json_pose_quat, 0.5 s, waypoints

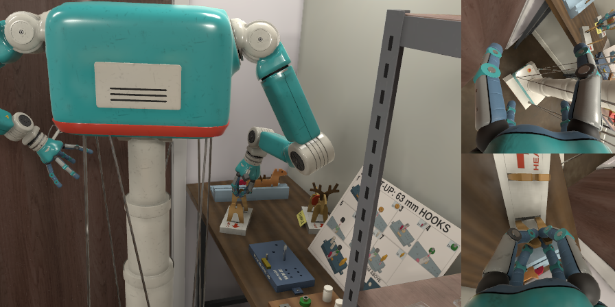R 253 -275 868, 11 27 -96, 84 50 23, 4, tips 0 -8 122, 9 0 122, 0 9 123, -9 0 122. L 253 267 944, 23 -68 -70, 25 -66 71, 126, tips 0 73 123, 73 0 123, 0 -73 123, -73 0 123. Base. Camera -1166 -149 1519, 94 -6 -34, -5 -100 4
{"right": {"position": [0.253, -0.275, 0.868], "rotation": [0.018, -0.480, -0.865, -0.145], "gripper": 0.004, "thumb": [0.000, -0.008, 0.122], "index": [0.009, 0.000, 0.122], "middle": [0.000, 0.009, 0.123], "ring": [-0.009, 0.000, 0.122]}, "left": {"position": [0.253, 0.267, 0.944], "rotation": [0.382, 0.908, 0.160, 0.058], "gripper": 0.126, "thumb": [0.000, 0.073, 0.123], "index": [0.073, 0.000, 0.123], "middle": [0.000, -0.073, 0.123], "ring": [-0.073, 0.000, 0.123]}, "base": [0.000, 0.000, 0.000]}

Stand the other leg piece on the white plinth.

{"right": {"position": [0.253, -0.274, 0.863], "rotation": [0.022, -0.479, -0.863, -0.161], "gripper": 0.000, "thumb": [0.000, 0.020, 0.099], "index": [-0.029, 0.002, 0.082], "middle": [0.000, -0.032, 0.077], "ring": [0.028, 0.002, 0.083]}, "left": {"rotation": [0.382, 0.908, 0.160, 0.057]}}
